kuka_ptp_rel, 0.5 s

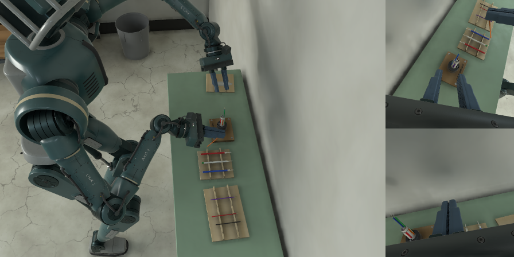R joints 19 25 -47 118 -26 -68 -122, 521 -115 154, 95 -1 -31, -1 -100 1, 2. L joints 96 39 -114 87 -51 37 -49, 548 89 162, 17 -64 -75, -97 -26 0, 28. Torso joints 372. Base. Camera 374 -865 1154, 4 61 -79, 100 -8 0

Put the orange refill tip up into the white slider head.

R: PTP_REL {A1 -2.14, A2 -9.60, A3 -8.70, A4 -10.59, A5 -35.51, A6 6.97, A7 17.81}
R: GRIP(0.0)
